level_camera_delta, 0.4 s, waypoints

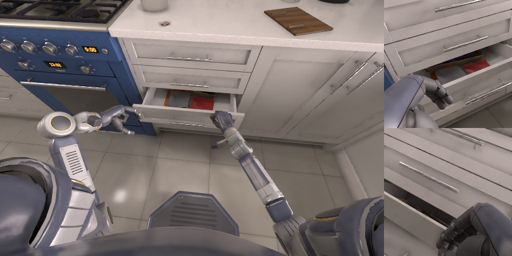R 112 613 452, -32 71 63, -8 -68 73, 0, tips 15 42 123, 24 51 125, 5 48 123, -10 41 61, -22 41 55. L -230 487 329, 48 87 2, -20 14 -97, 55, tips 14 -12 124, 23 -82 126, 6 -82 126, -10 -40 66, -22 -39 59. Base. Head 6 57. Camera 703, 0 84 54, 100 0 0

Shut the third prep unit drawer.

R505500530510506499500t500504499i500499500m500503502r500500500l501500499 L500500500499500500501t500500500i500500500m500500500r500500501l500500499 B500500500
